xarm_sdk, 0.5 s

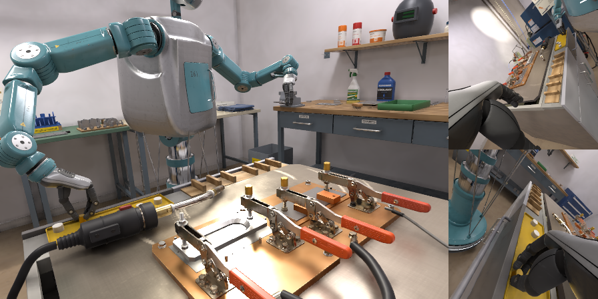R 43 -551 800, 0 0 -100, 70 72 0, 8, tips 15 33 124, 24 56 125, 7 58 125. L 424 285 1004, 4 -17 -98, -24 96 -18, 96, tips 15 12 123, 21 -106 124, 4 -106 125. Base. Camera 670 -1003 1119, -40 88 -24, 92 40 -6
right.set_servo_cartesian([43.1, -551.2, 799.9, -180.0, -0.2, 135.7])
right.set_gripper_position(74)
right.move_thumb(15.0, 33.4, 124.3)
right.move_index(23.6, 55.8, 125.0)
right.move_middle(6.5, 57.8, 125.3)
left.set_servo_cartesian([423.8, 284.8, 1003.8, -169.8, -0.1, -166.1])
left.set_gripper_position(850)
left.move_thumb(15.1, 12.0, 123.1)
left.move_index(21.2, -105.6, 124.2)
left.move_middle(4.1, -106.2, 125.3)
base.move(0.0, 0.0, 0.0)

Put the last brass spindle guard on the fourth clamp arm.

right.set_servo_cartesian([88.6, -560.8, 852.3, -179.7, -0.2, 128.6])
right.set_gripper_position(0)
right.move_thumb(15.7, 41.8, 122.1)
right.move_index(22.8, 52.2, 123.9)
right.move_middle(6.3, 53.2, 123.4)
left.set_servo_cartesian([424.0, 284.4, 1004.2, -169.8, -0.1, -166.1])
